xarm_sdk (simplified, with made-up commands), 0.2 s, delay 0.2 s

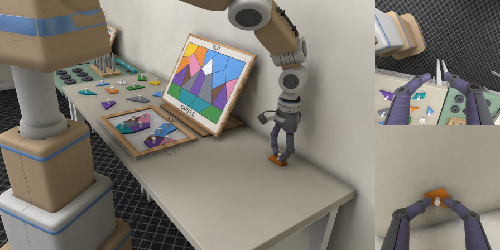R 303 -617 24, 0 0 -100, 76 65 0, 23, tips 0 -20 146, 0 20 146. L 270 410 171, 0 0 -100, 26 97 0, 25, tips 0 21 146, 0 -21 146. Base. Camera -551 -731 528, 80 39 -45, 45 -89 2
right.set_servo_cartesian([303.4, -617.1, 23.7, 179.9, -0.3, 130.4])
right.set_gripper_position(158)
right.move_thumb(0.0, -20.4, 146.4)
right.move_index(0.0, 19.6, 146.4)
left.set_servo_cartesian([270.2, 409.5, 171.5, 179.9, -0.3, 164.9])
left.set_gripper_position(168)
left.move_thumb(0.0, 20.9, 146.4)
left.move_index(0.0, -20.7, 146.4)
base.move(0.0, 0.0, 0.0)

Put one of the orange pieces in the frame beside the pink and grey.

right.set_servo_cartesian([304.6, -617.6, 23.4, 179.9, -0.2, 130.4])
right.set_gripper_position(89)
right.move_thumb(0.0, -14.4, 146.4)
right.move_index(0.0, 14.6, 146.4)
left.set_servo_cartesian([270.2, 409.3, 171.6, 179.9, -0.3, 164.9])
left.move_index(0.0, -20.6, 146.7)
base.move(-0.1, -0.1, 0.0)
